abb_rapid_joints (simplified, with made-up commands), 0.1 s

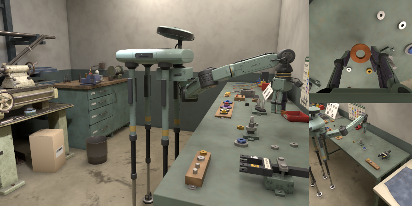R joints 67 111 -80 67 106 -107 -142, 734 -301 993, 1 0 -100, -55 -83 0, 55. Torso joints 573. Base. Camera 560 -1507 1241, -36 91 -20, 93 36 0
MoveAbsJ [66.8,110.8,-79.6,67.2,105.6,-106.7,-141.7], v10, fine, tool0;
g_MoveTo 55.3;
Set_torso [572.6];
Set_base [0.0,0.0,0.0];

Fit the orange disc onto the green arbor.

MoveAbsJ [75.0,111.6,-78.0,73.2,108.0,-106.9,-143.1], v400, fine, tool0;
g_MoveTo 46.2;
